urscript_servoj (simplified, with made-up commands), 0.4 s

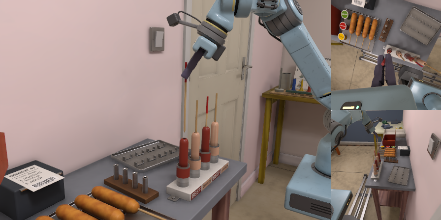R joints -24 34 69 79 146 -87 91, 376 501 304, 45 25 -86, 48 -88 0, 3. Torso joints 430. Base. Camera 36 1100 386, 54 -81 -24, -83 -56 1
servoj([-0.4107, 0.5995, 1.1956, 1.3713, 2.5506, -1.5264, 1.5826])
rq_move(243)
set_torso([0.430])
set_base([0.000, 0.000, 0.0000])

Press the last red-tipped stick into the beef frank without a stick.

servoj([-0.4076, 0.6028, 1.1913, 1.3934, 2.5349, -1.5038, 1.5892])
rq_move(255)
